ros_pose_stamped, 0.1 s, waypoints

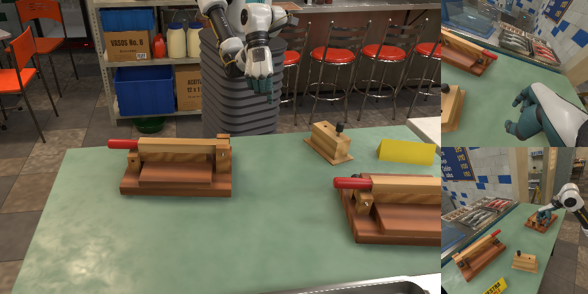R 605 -234 1026, 8 23 -97, 84 -54 -6, 18, tips 15 23 124, 15 71 125, 7 43 74, -10 40 66, -21 39 60. Base. Camera 1382 -745 1479, -75 34 -57, 41 91 0
pose: {position: {x: 0.6045, y: -0.2343, z: 1.0263}, orientation: {x: -0.873, y: -0.472, z: -0.089, w: 0.081}}
gripper: {position: 0.0184}
thumb: {thumb_x: 0.0153, thumb_y: 0.0235, thumb_z: 0.1240}
index: {index_x: 0.0153, index_y: 0.0705, index_z: 0.1253}
middle: {middle_x: 0.0066, middle_y: 0.0433, middle_z: 0.0739}
ring: {ring_x: -0.0098, ring_y: 0.0402, ring_z: 0.0658}
little: {little_x: -0.0214, little_y: 0.0393, little_z: 0.0598}
base: {forward: 0.0000, left: 0.0000, turn_left: 0.000}

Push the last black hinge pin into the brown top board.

pose: {position: {x: 0.6252, y: -0.1888, z: 1.0263}, orientation: {x: -0.704, y: -0.710, z: -0.028, w: 0.015}}
gripper: {position: 0.0183}
thumb: {thumb_x: 0.0152, thumb_y: 0.0236, thumb_z: 0.1240}
index: {index_x: 0.0151, index_y: 0.0707, index_z: 0.1253}
middle: {middle_x: 0.0066, middle_y: 0.0434, middle_z: 0.0741}
ring: {ring_x: -0.0099, ring_y: 0.0412, ring_z: 0.0651}
little: {little_x: -0.0212, little_y: 0.0393, little_z: 0.0598}
